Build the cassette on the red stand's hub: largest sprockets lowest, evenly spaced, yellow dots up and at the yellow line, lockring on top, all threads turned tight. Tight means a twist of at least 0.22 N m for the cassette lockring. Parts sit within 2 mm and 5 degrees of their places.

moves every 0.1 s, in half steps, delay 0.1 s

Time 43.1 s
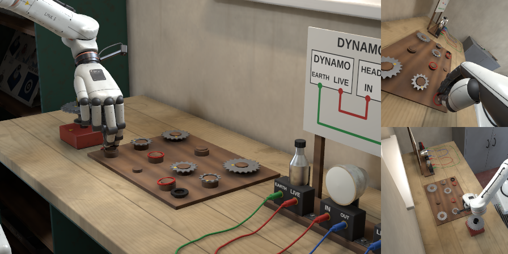C518 R446631633501600497544497410002t522555675i533578677m509579677r486557592l470556583e380529579

R500504509i500501501m500501501
R501506506
R502504508
R500506509
R499506507m500502501
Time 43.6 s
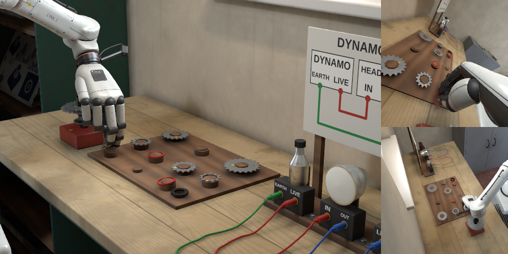C518 R446632636501600497543497410005t521553676i533580678m509578677r486557594l470555585e381530582

R500504504
hold
Rm500502501
Rm500503501
hold
R501498497502498499500t500497500i500503500m500506501
R500484500t500492500i500508500m500513501
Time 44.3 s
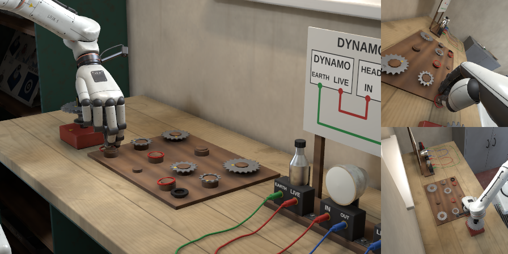C518 R446633638501600497544497410005t521553676i533580678m509579677r486557594l470555585e382531583

R498472501500494500500t500487500i500514500m500520501
R496476502500484500500t501485500i500515500m500521500
R496486500500472500500i500511500m500509500
R496492497502466499500t500494500m500501500
R496494497502466499500m500496500
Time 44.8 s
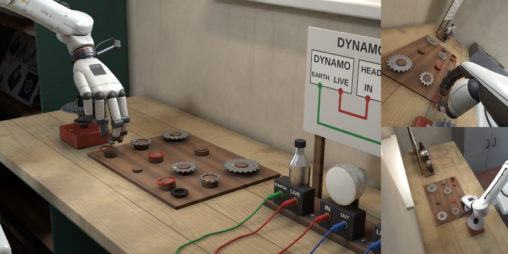C518 R446628638501600498557497418042t522536676i533597678m509602678r486557594l470555585e379529579

R496496497500466500500
R497496499500464500500
R496496500502466499500
R495496498502466499500
R496496497502464499500
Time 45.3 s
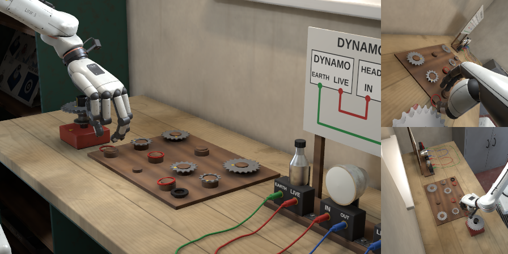C518 R445628639502600498581497442042t521535676i533598678m509598678r486557594l470555585e373526570

R496496497502464499500
R496496497502466499500
R496498497502466499500
R496498497502466499500
R497496499502466499500
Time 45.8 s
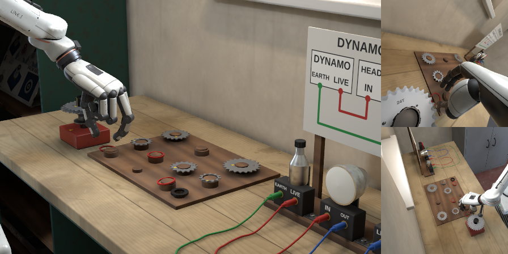C518 R444628639503600499596497473042t521535676i533598678m509598678r486557594l470555585e368524559

R499496498502466499500
R498498496503466501500
R496498497503466501500
R497496499502468499500
R499496498502476499500
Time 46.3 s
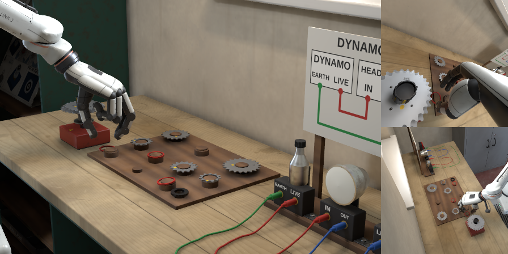C518 R443627639503600500600497506042t521535676i533598678m509598678r486557594l470555585e363523549

R499498498502484499500
R501498497502492499500
R501500497500496500500
hold
hold
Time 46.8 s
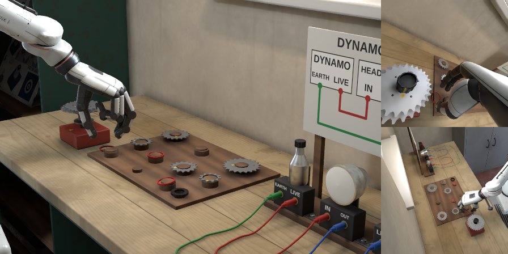C518 R443627639503600500598497518042t521535676i533598678m509598678r486557594l470555585e361523546

R499498498
hold
R500500500t500503500i500497500m500497500
R503512501i500498499m500498499r500500499l501500499
R505522502t501516496i499492498m500493497r500500497l501500497
R505528502t500503500i500497500m500497500r500500499l501500500
R503528501t501510498i500495499m500495499r500500499l500500499
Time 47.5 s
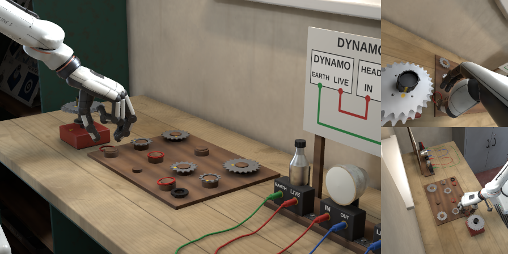C518 R444630639503600500598497518034t521540676i533595677m509595677r486557593l470555584e362523548

R502522499t499494502i501502501m500502502r500500502l500500501
R501516497t500504500i500498500m500498500r500501500
R499506498503502501500t499494501i500502501m500502501r500500501
Rt500496501
R499502498500500500500t500494501
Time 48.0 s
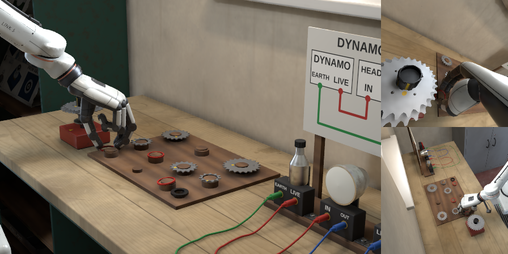C518 R444635640503600501598497517026t521544676i533592678m509592677r486557593l470556584e364523550

Rt500495501
hold
hold
Rt500500501i500499500m500499500
Rt500504500i500496500m500496500
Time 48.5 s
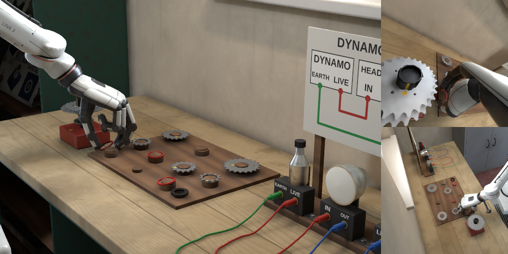C518 R444635640503600501598497517033t521539676i533593678m509593678r486557594l470555584e364523550

Rt500505500
Rt500506500i500496500m500496500
Rt500506500i500496500m500496500
Rt500506499i500496500m500496500
Rt501502499i500495500m500495500
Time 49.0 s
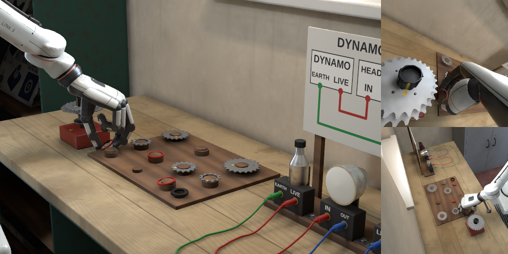C518 R444635640502600501599498517022t521544677i533587678m509587678r486557594l470555584e364523550

Ri500495500m500495500
Ri500495500m500495500
Rt500499500i500495500m500495500
Ri500495500m500495500
Ri500494500m500495500
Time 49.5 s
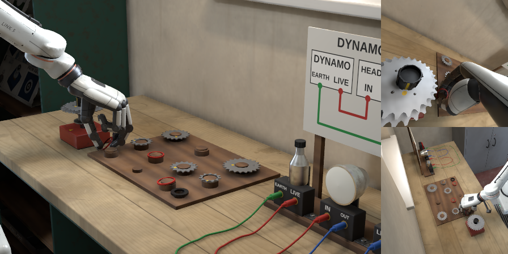C518 R444635639503600501598497517014t521545676i534580678m509580678r486557594l470555584e364523550

Ri500494500m500495500
R499500498t501502500i500498499m500499500
Rt501510498i499496498m500497498r500501498l500500498
Rt502517496i498494497m500494497r500500496l501500496
Rt501514496r500500496l501501496
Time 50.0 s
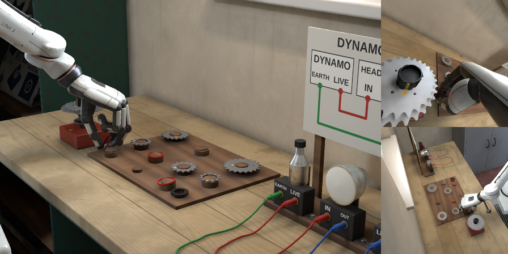C518 R444635639503600501598497517002t522550675i533574677m509574677r486557592l469556583e364523550

Rt501509498i499496499r500500496l501501496
Rt499493503i501504502m500503503r500500503l500500503
Rt499497503i501501502r500500505l500499505
Rt499499502i501501501m500502502
Rt500504501
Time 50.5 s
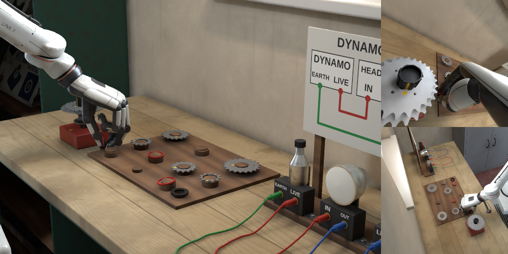C518 R444635640503600501598497517000t521553676i533574678m509573678r486557593l470555584e364523550

Rt500505500
Rt500503499i500499499m500499499
R502500499t501508497i499496499m500496498r500500497l500501498
Rt501513496i498494498m500494497r500500496l501500496
Rt501511496i499495498r500500496l501501496
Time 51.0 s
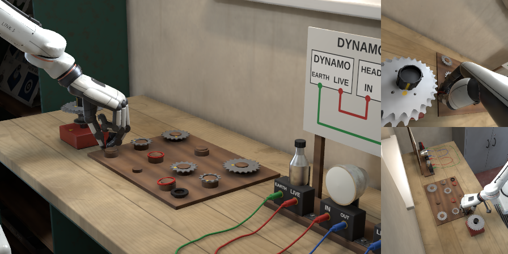C518 R444635640503600501598497517000t522558676i533572678m509572677r486557592l469556584e364523550

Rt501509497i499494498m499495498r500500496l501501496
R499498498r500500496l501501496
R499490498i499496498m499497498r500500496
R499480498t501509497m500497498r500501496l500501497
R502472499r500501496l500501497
